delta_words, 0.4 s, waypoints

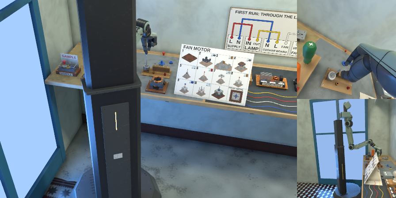R 6 1018 1961, 3 100 5, 38 -6 92, 11, tips 20 35 149, 21 77 150, 8 53 90, -13 48 80. Base. Camera 1183, 1 58 81, 100 -1 0

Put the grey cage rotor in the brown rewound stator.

R left 5 down 42 tipleft 1 close 1t500500500i500500500m500500500r500500500 B500500500
